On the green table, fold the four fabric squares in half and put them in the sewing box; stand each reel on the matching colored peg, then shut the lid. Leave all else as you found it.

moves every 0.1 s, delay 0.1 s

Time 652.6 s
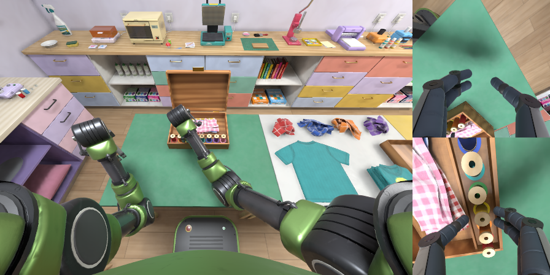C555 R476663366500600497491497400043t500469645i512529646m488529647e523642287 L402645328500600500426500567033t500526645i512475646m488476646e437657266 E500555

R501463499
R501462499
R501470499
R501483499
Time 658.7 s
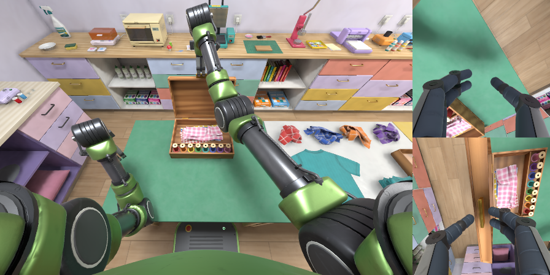C555 R497601418500600500500500400024t500480645i512520646m488522646e525586329 L402645328500600500426500567033t500526645i512475646m488476646e437657266 E500555

R501508499t500508497i500494498m500492498
Rt500499500i500500501m500499500
Ri500502501
hold
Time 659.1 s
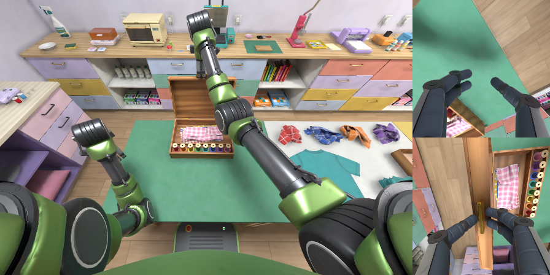C555 R497604419500600500500500400016t500484644i512517646m488517645e525587329 L402645328500600500426500567033t500526645i512475646m488476646e437657266 E500555

hold
Rt500499501i500502501
Rt500503501i500497501m500497501
Ri500496500
Rt500505500i500495500m500496500
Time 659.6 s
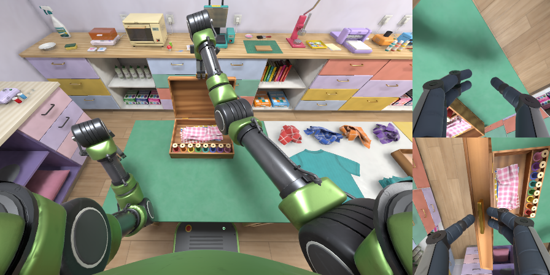C555 R497604419500600500500500400019t500481646i512517647m488518647e525587329 L402645328500600500426500567033t500526645i512475646m488476646e437657266 E500555

Rt500506500i500494500m500495500
Rt500506500i500495500m500495500
Rt500505500i500495500m500495500
Rt500506500i500499500m500495500
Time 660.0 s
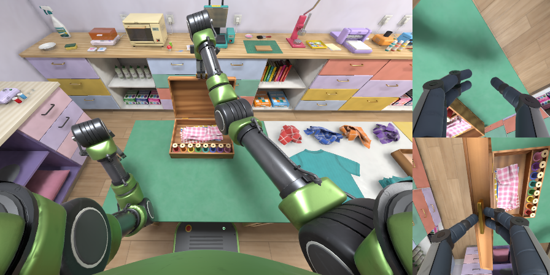C555 R497604419500600500500500400007t500488646i512512647m488512647e525587329 L402645328500600500426500567033t500526645i512475646m488476646e437657266 E500555

Rt500506500m500495500
Rt500502499i500497499m500498499
Rt500505497i500493498m500496498
Rt500508495i500491496m500493496
hold
